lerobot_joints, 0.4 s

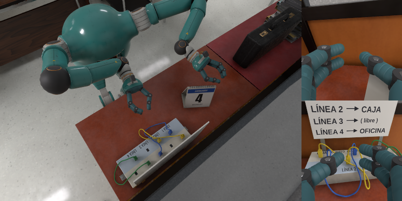R joints 152 44 -104 130 35 -106 -150, 563 -29 164, 99 -8 -14, -7 -99 8, 21, tips 0 -20 145, 12 18 147, -12 18 146. L joints 157 101 -127 135 11 -73 -173, 613 357 162, 95 28 -14, 26 -95 -15, 22, tips 0 20 145, 12 -19 146, -12 -19 147. Torso joints 272. Base. Camera 839 -189 844, -38 27 -89, 54 84 2
{"right_j1.pos": 152.2, "right_j2.pos": 43.7, "right_j3.pos": -104.3, "right_j4.pos": 129.9, "right_j5.pos": 34.5, "right_j6.pos": -105.6, "right_j7.pos": -150.1, "right_grip.pos": 17, "right_thumb_x.pos": 0.0, "right_thumb_y.pos": -19.7, "right_thumb_z.pos": 145.1, "right_index_x.pos": 11.5, "right_index_y.pos": 18.4, "right_index_z.pos": 146.7, "right_middle_x.pos": -11.5, "right_middle_y.pos": 18.3, "right_middle_z.pos": 146.5, "left_j1.pos": 156.7, "left_j2.pos": 100.6, "left_j3.pos": -126.8, "left_j4.pos": 135.1, "left_j5.pos": 11.0, "left_j6.pos": -73.3, "left_j7.pos": -173.0, "left_grip.pos": 17, "left_thumb_x.pos": 0.0, "left_thumb_y.pos": 19.9, "left_thumb_z.pos": 145.2, "left_index_x.pos": 11.5, "left_index_y.pos": -18.7, "left_index_z.pos": 146.4, "left_middle_x.pos": -11.5, "left_middle_y.pos": -19.0, "left_middle_z.pos": 146.7, "t1.pos": 272.4, "forward.pos": 0.0, "left.pos": 0.0, "turn_left.pos": 0.0}

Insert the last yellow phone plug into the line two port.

{"done": true}
